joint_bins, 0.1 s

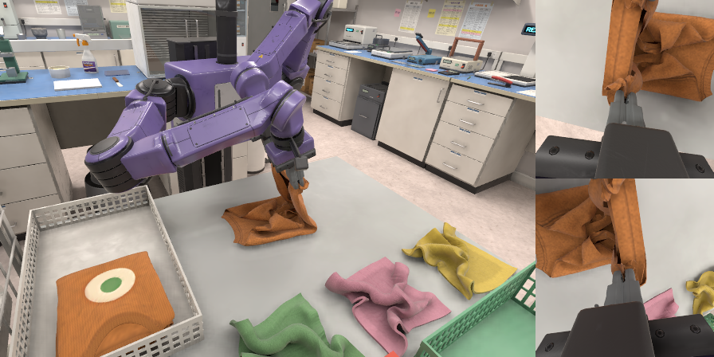R joints 77 44 118 109 -45 -114 -60, 461 -91 947, -2 35 -94, 32 89 32, 4. L joints 152 -7 64 108 -22 -81 89, 338 -49 948, 24 25 -94, -32 -89 -32, 3. Torso joints 648. Base. Camera 869 -569 1319, -63 59 -51, 66 75 5

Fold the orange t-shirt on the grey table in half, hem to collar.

129 123 127 125 127 129 126 14 129 130 126 130 129 128 128 15 128 128 128 124
